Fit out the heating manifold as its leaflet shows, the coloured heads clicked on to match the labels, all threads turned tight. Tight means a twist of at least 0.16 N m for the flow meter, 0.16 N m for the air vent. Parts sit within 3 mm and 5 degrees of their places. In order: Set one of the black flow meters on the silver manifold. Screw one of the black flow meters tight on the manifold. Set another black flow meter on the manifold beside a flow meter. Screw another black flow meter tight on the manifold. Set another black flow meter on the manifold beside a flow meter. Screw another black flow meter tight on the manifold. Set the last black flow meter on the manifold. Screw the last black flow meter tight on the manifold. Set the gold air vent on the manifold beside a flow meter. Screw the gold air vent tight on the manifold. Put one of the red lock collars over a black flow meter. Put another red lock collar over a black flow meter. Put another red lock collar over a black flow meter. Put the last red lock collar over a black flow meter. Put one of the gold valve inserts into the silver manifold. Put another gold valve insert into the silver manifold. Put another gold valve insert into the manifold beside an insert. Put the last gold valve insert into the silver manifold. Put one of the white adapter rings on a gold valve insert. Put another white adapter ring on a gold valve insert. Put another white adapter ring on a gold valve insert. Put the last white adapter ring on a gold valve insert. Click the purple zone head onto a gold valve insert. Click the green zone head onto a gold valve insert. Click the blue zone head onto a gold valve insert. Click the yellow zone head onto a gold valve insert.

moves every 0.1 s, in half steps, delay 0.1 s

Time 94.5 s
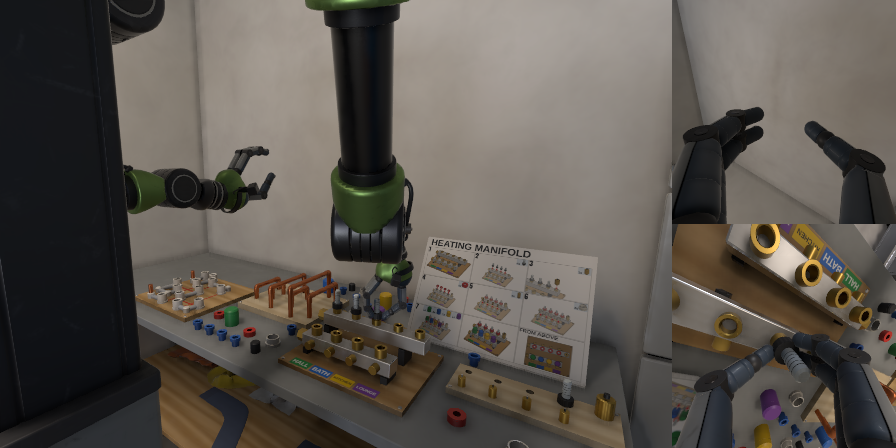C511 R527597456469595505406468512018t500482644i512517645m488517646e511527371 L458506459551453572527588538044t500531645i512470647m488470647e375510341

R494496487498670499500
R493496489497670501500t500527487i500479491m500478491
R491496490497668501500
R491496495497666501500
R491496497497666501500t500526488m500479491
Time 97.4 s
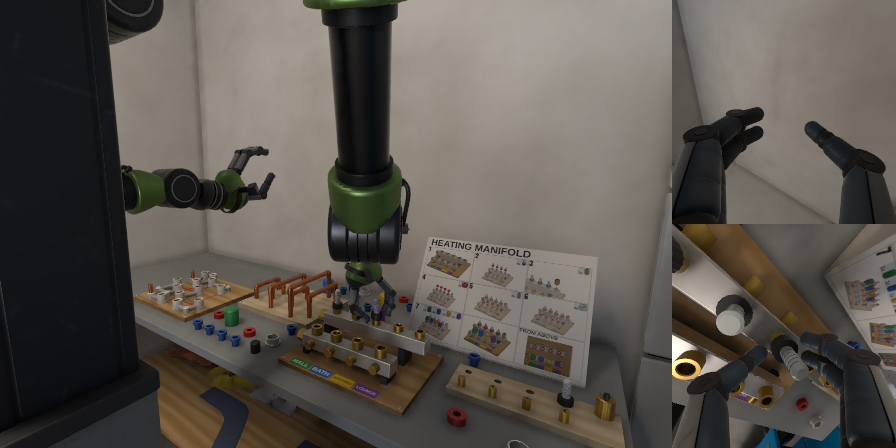C511 R526597456530595510590469531036t500473645i512526646m488526646e510527371 L458506459551453572527588538044t500531645i512470647m488470647e375511341

R506500489499348502500
R505500491498344499500
R507500494498344499500
R506498496498344499500
R506498496498344499500
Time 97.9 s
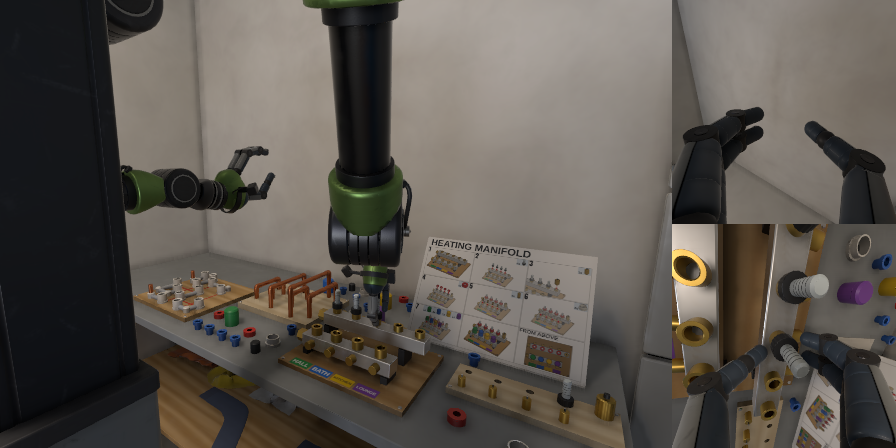C511 R527596456508595531522468592036t500473645i512526646m488526646e510528370 L458506459551453572527588538044t500531645i512470647m488470647e375511341

R507498498498344499500
R507500498498344499500
R506500500499344497500
R506498502499344497500
R505498504501344498500
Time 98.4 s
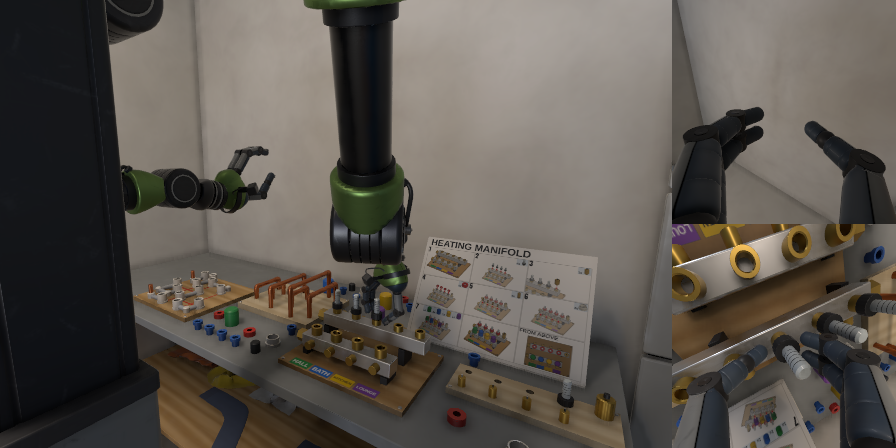C511 R527597456477595522432468566036t500473645i512526646m488526646e511527371 L458506459551453572527588538044t500531645i512470647m488470647e375511341

R502498505501344498500
R502498505501344498500t500503500i500496500m500496500
R500498504501344498500t500504500m500495500
R499498504501344498500i500496500
R496498505503344499500t500504500i500496500m500495500
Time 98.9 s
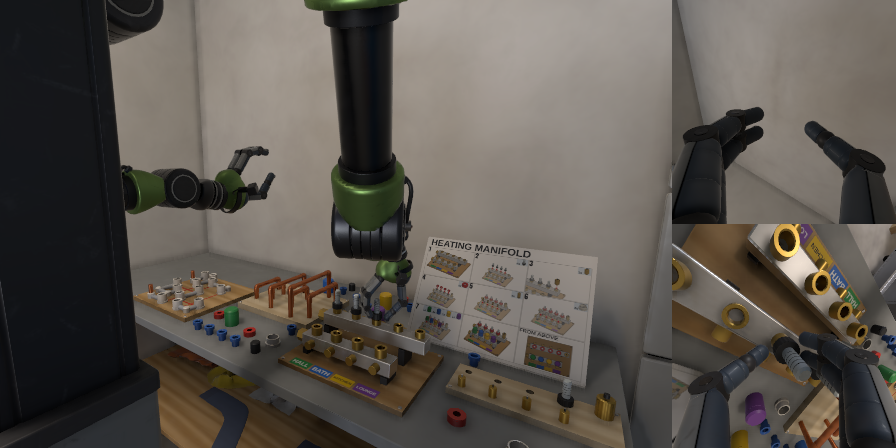C511 R527597457469595491409468475031t500475645i512523646m488524646e511526373 L458506459551453572527588538044t500531645i512470647m488470647e375511341

R496498505503354499500t500504500i500496500m500496500
R499498504503400499500t500504500i500496500
R500498500503458499500t500510496i500493497m500492497
R504498495503534499500t500521490i500484494m500482493
R505498491502596501500t500521490i500483493m500480492
